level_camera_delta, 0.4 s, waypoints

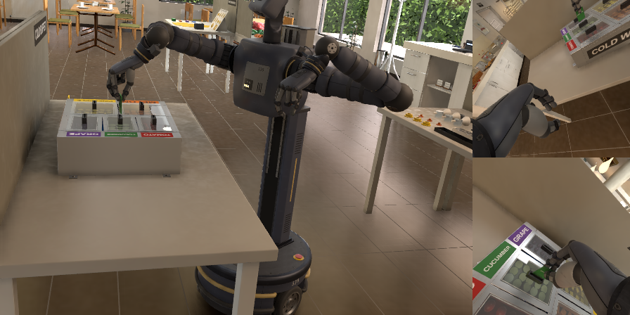R -338 377 1514, -5 100 -1, -96 -5 -27, 0, tips 15 40 125, 24 53 126, 6 55 125, -10 43 56, -22 42 51. L 190 355 1429, 0 100 0, 87 0 49, 24, tips 15 -27 124, 23 -67 126, 7 -66 126, -10 -40 66, -21 -39 59. Base. Camera 576, 3 34 94, 100 -9 0

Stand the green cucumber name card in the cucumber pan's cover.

R500505500500507500500t503515495i497490496m500493496r500499500l501500500 L500500500500500500501t500501500i500500500m500500500r500500499l499500498 B500500500
